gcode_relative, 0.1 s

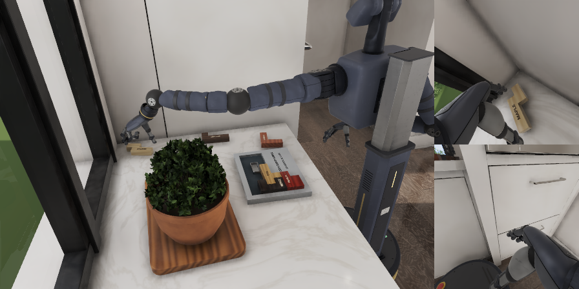R 237 -74 711, -33 49 -81, 83 56 -1, 96, tips 15 -12 123, 21 106 124, 4 106 125, -13 107 122, -28 104 102. L 352 887 955, 0 -1 -100, -51 -86 1, 96, tips 15 12 123, 23 -106 124, 6 -107 125, -10 -40 66, -22 -40 59. Base. Camera -856 1035 1649, 78 -32 -53, -41 -91 -6

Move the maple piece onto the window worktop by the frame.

T2 G91 G1 X0.2 Y0.7 Z-1.6
